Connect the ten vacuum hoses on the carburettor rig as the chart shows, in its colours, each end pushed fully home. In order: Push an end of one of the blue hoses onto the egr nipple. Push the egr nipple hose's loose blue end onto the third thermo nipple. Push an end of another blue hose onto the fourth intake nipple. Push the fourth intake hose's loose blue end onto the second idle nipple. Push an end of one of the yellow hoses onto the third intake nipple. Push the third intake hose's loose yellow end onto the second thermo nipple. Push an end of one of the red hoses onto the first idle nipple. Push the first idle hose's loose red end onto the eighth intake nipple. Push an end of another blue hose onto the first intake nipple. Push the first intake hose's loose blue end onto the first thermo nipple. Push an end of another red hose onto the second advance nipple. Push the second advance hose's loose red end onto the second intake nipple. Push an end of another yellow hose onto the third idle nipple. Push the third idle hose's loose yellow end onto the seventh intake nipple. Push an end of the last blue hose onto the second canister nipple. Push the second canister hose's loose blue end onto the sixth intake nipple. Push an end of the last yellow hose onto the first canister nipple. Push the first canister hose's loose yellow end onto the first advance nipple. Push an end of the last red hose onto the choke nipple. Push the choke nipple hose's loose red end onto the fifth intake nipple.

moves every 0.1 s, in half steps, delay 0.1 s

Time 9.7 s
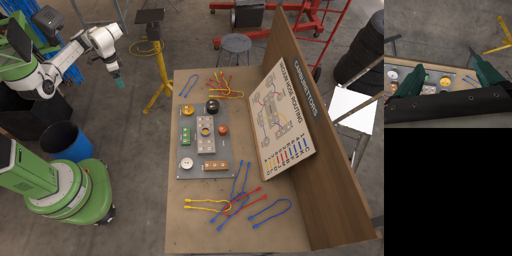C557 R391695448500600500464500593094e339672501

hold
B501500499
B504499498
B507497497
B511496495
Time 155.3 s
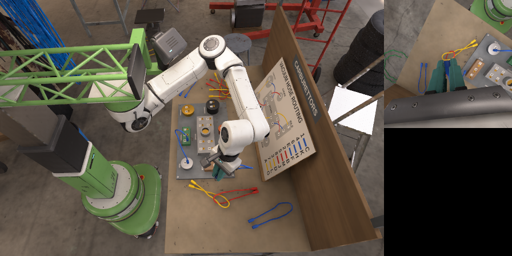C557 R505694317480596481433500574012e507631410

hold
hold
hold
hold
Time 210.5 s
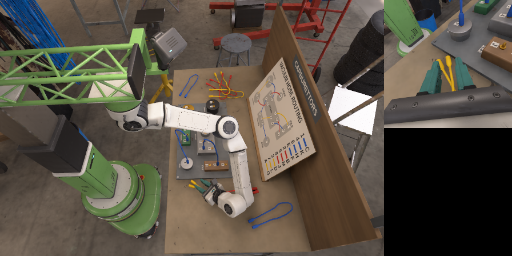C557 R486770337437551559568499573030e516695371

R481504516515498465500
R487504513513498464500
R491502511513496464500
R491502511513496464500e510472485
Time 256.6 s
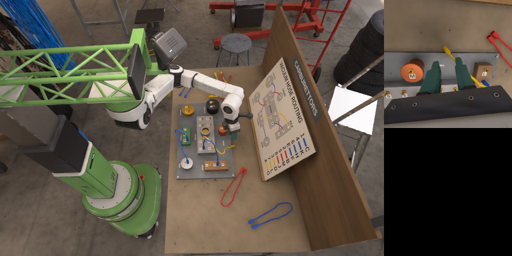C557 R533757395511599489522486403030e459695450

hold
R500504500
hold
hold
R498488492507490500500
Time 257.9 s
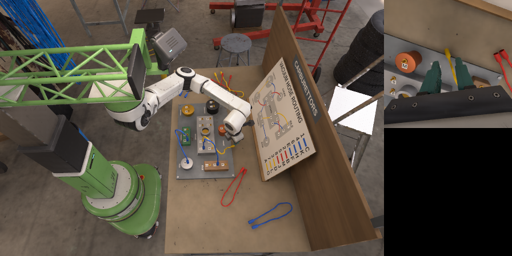C557 R534758390511598517551509414030e474694443

R503538507507490500500
R502530508503496499500
hold
R498500499500500500500
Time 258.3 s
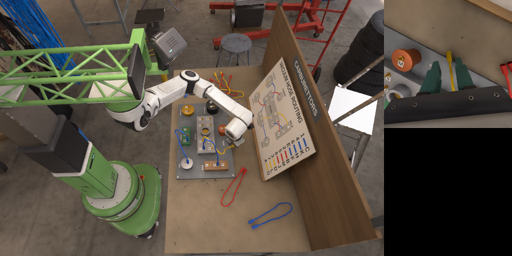C557 R535764391509596525559515421030e478697440

hold
hold
R501522506507508507500
R504546509514516511500
R503556511514518511500
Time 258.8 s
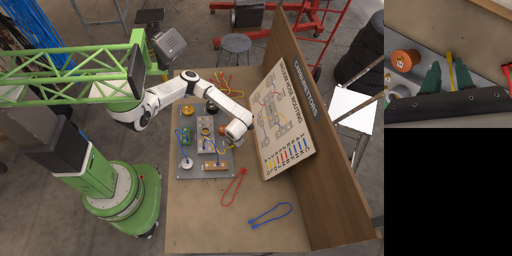C557 R535766391508596527557518420030e479697439

R503552511511514509500
R502544508
R501534506
R500518504500500500500
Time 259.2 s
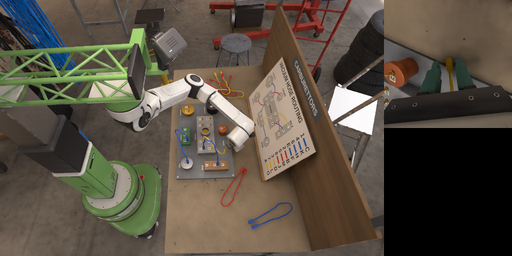C557 R535777393505594534548528417030e482699435

hold
hold
R500498500500500500470
hold
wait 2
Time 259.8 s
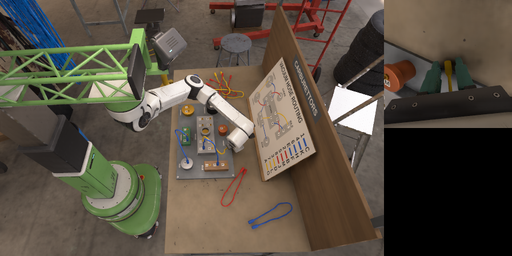C557 R536780394505594534548528417030e482700435

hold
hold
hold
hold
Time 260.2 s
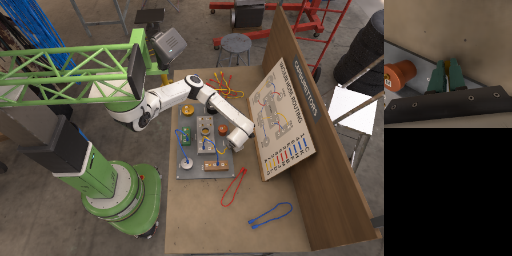C557 R535779394505594534548528417012e482700435

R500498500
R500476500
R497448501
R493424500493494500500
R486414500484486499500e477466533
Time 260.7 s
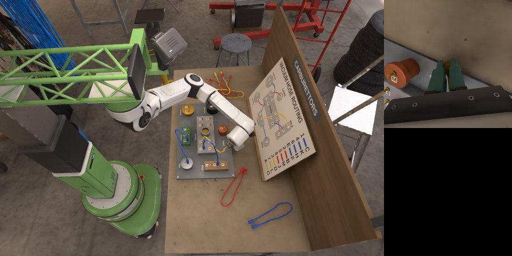C557 R535774394505594534548528417013e482698436

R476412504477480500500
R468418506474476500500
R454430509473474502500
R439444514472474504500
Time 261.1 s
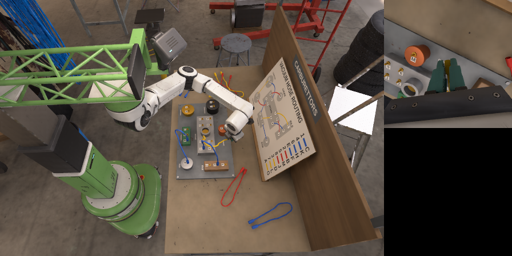C557 R531756395502598520558515420012e474692444

R427460518471474505500
R422472522471474505500
R418484522472474506500
R415490523473474509500
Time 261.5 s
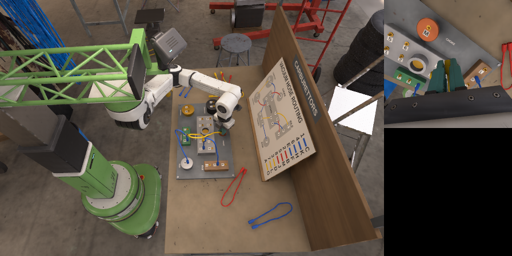C557 R516747399497600499573501431012e455695452

R415494523474474512500
R417496524474476512500e388520498
R417500524474476512500e388520491
R414502524473476514500e388520482
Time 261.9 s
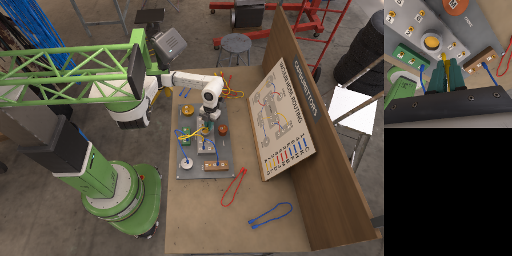C557 R499745404493597479584495447012e430701453

R415504523473476516500e395504484
R418510522475476517500e402484486
R425526522475478517500e414494479
R436542519478480517500
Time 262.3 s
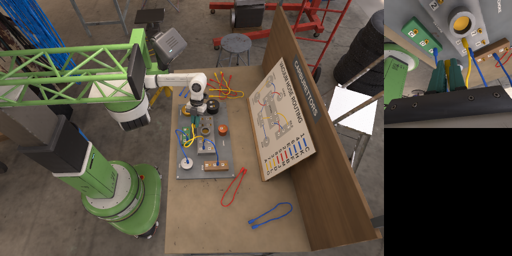C557 R481747409488590459593495464012e408701450

R458558511485486512500
R477568507494494506500
R492564502499498502500
R499550502
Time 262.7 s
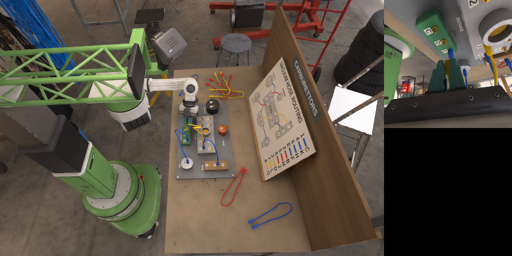C557 R471758411486584447597500474012e397706444

R500528500500500500500
hold
R500500500
hold
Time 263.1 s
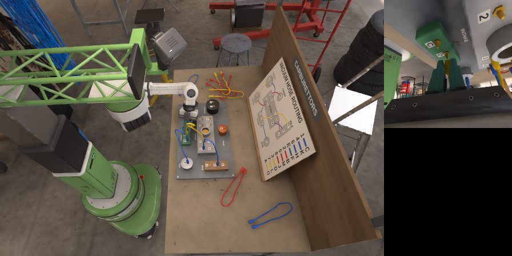C557 R471765412486584447597500475012e397709442

hold
R500504500
R502508501498500499500
R503512499
R500512500
R500514500
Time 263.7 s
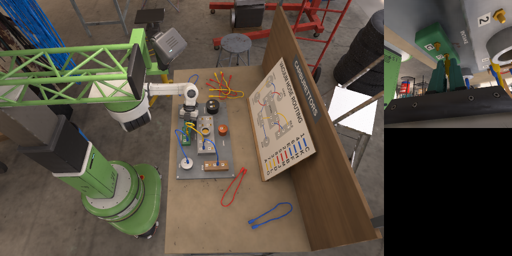C557 R471767412486583446597500475012e397710442

R502516501
R503518502
R503520502
R502524501
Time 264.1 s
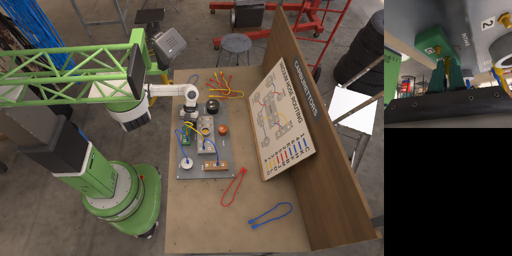C557 R471769412485582445597500474012e398711441

R502528501
hold
hold
R502512501
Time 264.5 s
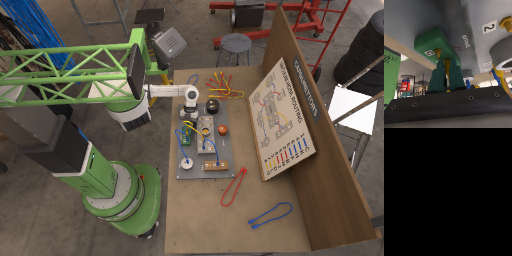C557 R471770412485581444597500474012e398711441

R502502501
R502500501
hold
hold
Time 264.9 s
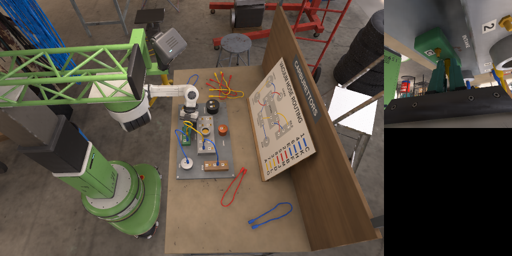C557 R471770412486583446597500474012e398711441

hold
R502498501
R502498501500500500514
hold
R500496500
hold
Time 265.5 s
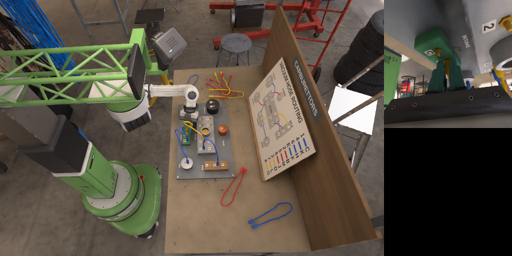C557 R471770412485583446597500474012e398711441

hold
hold
R502498501
R502480508
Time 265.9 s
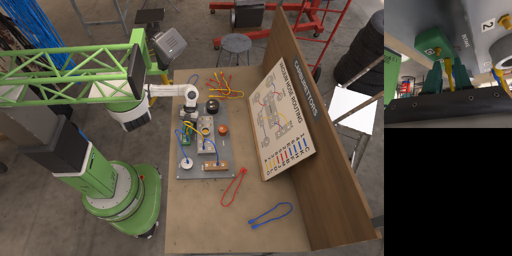C557 R471769412486583446597500474026e397711441

R505458515500500500504
R510434514501500498500
R516418505504502498500e507464526
R519408496512502491500e508454529
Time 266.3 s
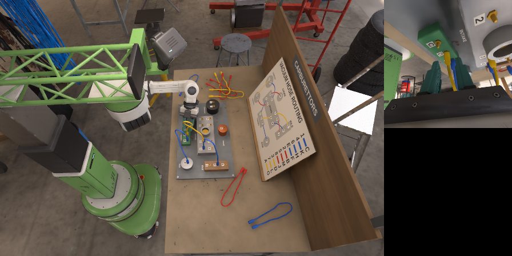C557 R473759414486583446597499474030e399705445

R524402484521504485500
R529402476526506481500
R533406469529506480500
R542418455531506481500
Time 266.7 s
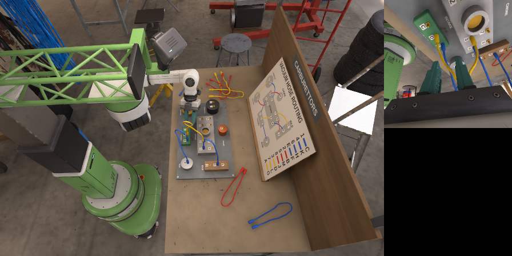C557 R477741411493591459596494471030e401698450

R552432443531506481500
R561450432528506482500
R564464427528506482500e644448526
R568476425531508481500e667448512
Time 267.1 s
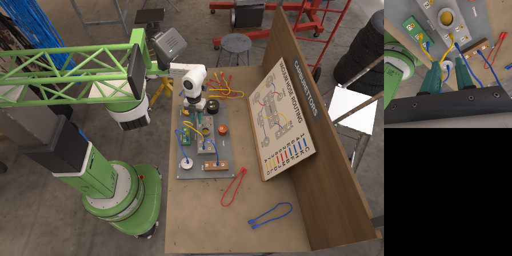C557 R488726400505598480593488465030e419688457

R570484421532508482500e686454493
R570492419529506483500e694454465
R570498419529506483500e690460441
R569506420531506484500e682470420
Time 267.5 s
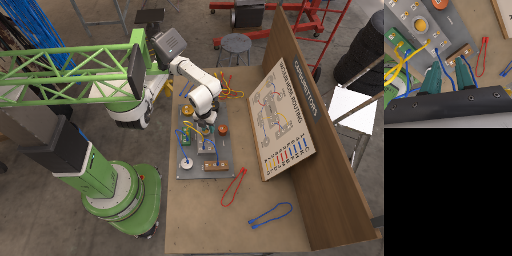C557 R502722384516599502589486457030e457677456

R569512420533506485500e669490398
R568522422533508485500e651478387
R564534424533508485500e636440373
R557550432533506485500e620424365
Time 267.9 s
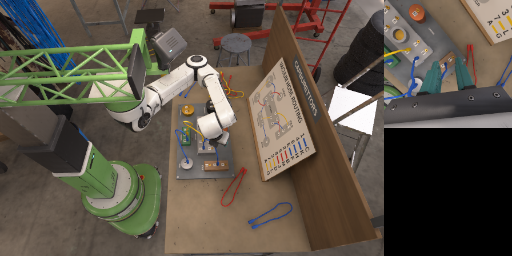C557 R517725367528593523585487450030e493672435

R551564440532506487500e600440355
R543578454532506487500e580466349
R534588465533506488500
R530590471533506488500e546522362
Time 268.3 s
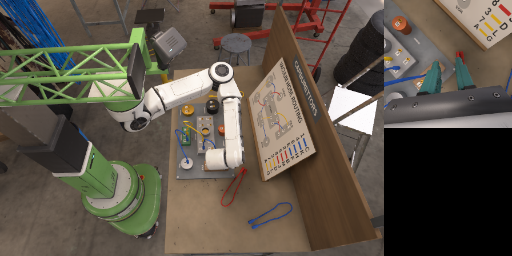C557 R528738354538582544582492444030e515660405

R528590477531506489500e529538374
R527584484525504490500e514556405
R523582493518502494500e503566438
R522568507511502497500
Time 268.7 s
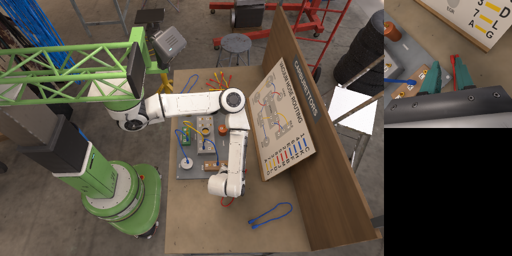C557 R535760349547565560580499439030e521672377

R520546517
R510528514
hold
R500500500
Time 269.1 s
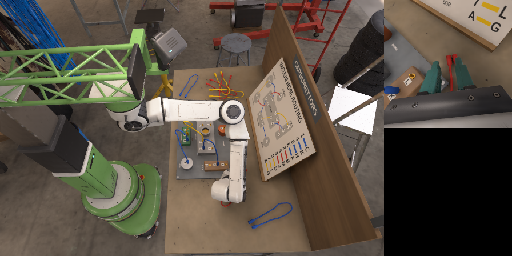C557 R539768352548562562579500439030e521677376

hold
hold
R510512487498500499496
R519526477
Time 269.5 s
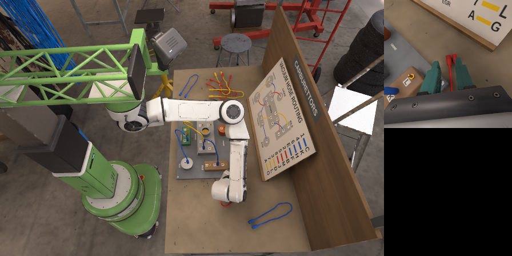C557 R539769352548563562579500439030e521677377

R521536473
R518536478
R511534486
R506530494
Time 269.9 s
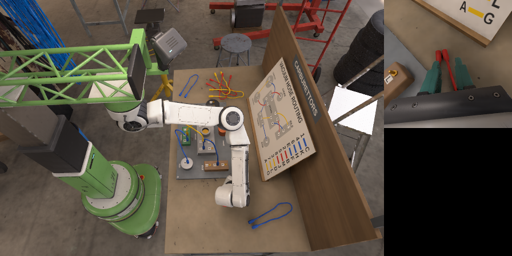C557 R543775347548563562579500439026e520682371

R509518494
R514506490
R516500486
R516500486
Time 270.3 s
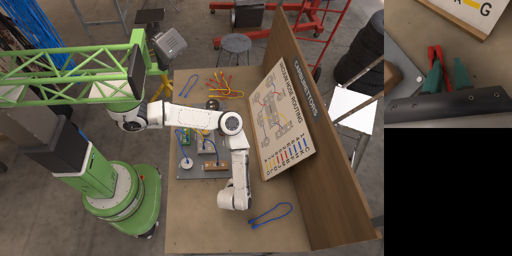C557 R545779345548563561579500439026e519686369

R518498486
R517496487
R509480494e504484498
R500466504e507468507
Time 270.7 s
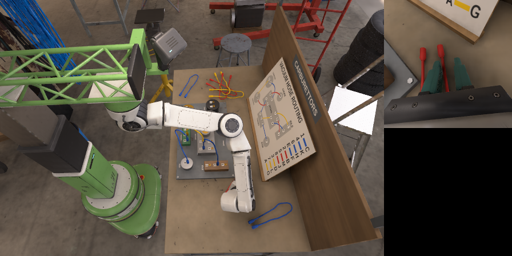C557 R549779342548563561579500439026e519686367

R491468525
R485480543
R481492554499500502500
R482498555
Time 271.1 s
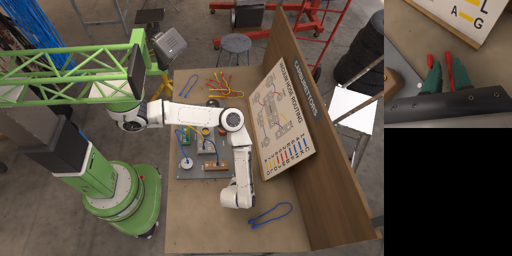C557 R547774347548563561579499439026e520680372

R485506547
R488510538
R495518527
R500526519
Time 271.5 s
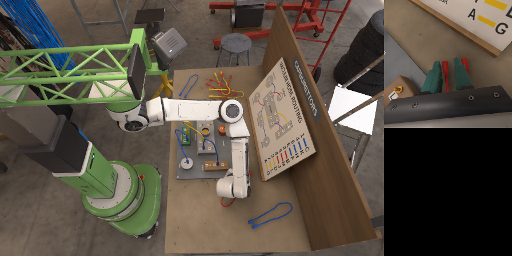C557 R544775357548564561579500439026e520679380

R501526510
R501520503
hold
hold
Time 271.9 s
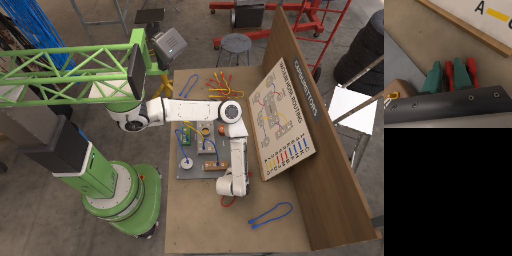C557 R544780359547563561579500439026e519682381

hold
R500500500500500500474
hold
hold
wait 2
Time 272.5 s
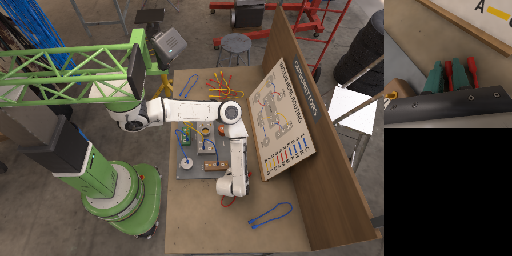C557 R544780359547563561579500439017e519683381

hold
hold
hold
R498490499
R496476500502502501500
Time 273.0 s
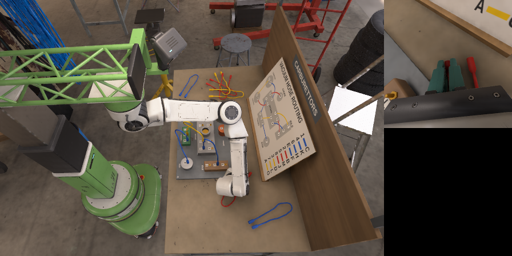C557 R544780359547563561579500439011e519683381

R494460499502504504500e506468501
R493448496505504508500e508456503
R492434495506506513500e507444507
R490420494507508516500e505436510
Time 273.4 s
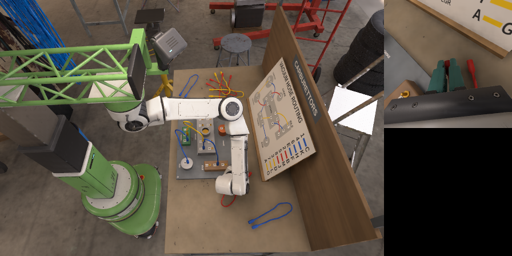C557 R543772359547564561577503437011e520677382

R488406493509510520500e504424512
R484396492510514522500e501416510
R484390492512516526500
R484390492513518529500
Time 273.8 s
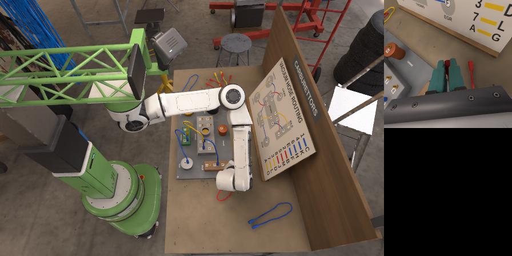C557 R541753357543566561571517431011e521661384

R484392492511518531500
R484392492511518531500
R484394492511518531500e479416508
R483400489511520531500e477420507
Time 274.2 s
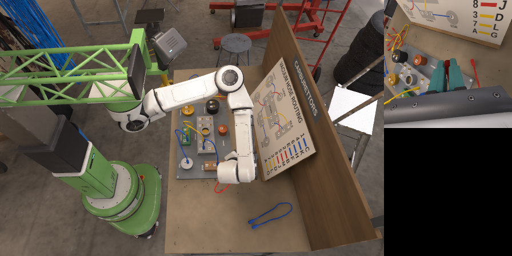C557 R537730356537570561555537425011e518643388

R479410489510520530500e478434505
R477424488510520530500e481450504
R473438486509520531500e484462499
R470450484509520531500
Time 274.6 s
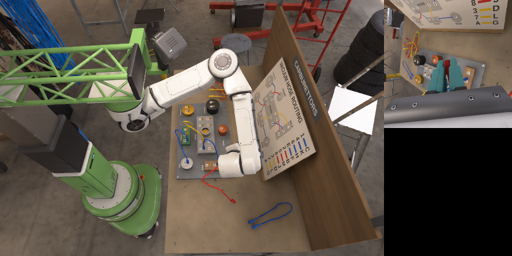C557 R533711353530573562533553422011e513628389

R468464483507520530500
R465478481507520530500
R464490478507522530500
R460498477507522530500
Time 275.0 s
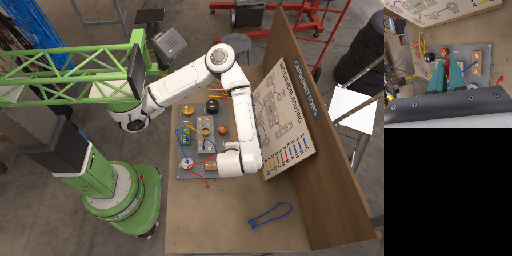C557 R526703349523575562508562422011e512624388

R460502477504522531500
R460500477504520531500e507510481
R460500477504520531500e508508479
R459500475504522531500
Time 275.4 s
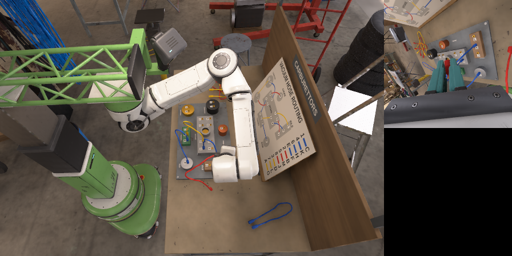C557 R518703345516577562482564425011e514627384

R460500477503522530500
R460500477502522532500
R460500477502522532500
R461500476502522532500
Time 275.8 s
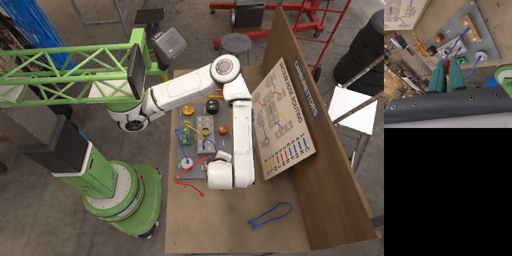C557 R509703340508578562456559432011e516630380

R460500477500522531500e507514478
R460500477500522531500e501500475
R460500477500522531500e499492471
R462504478498522529500e503504476
